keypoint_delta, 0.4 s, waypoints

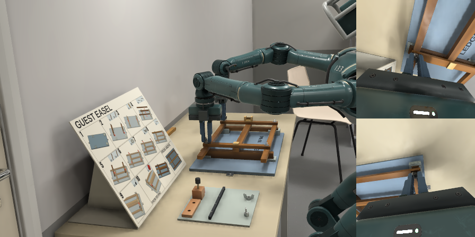R 162 461 1726, 0 100 0, 23 0 97, 11. L 74 463 1442, 0 100 0, 97 0 -25, 11. Base. Camera 1323, -2 26 97, 100 6 0

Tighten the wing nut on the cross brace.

R500500499493500515506500484 L499500500485500493516500505
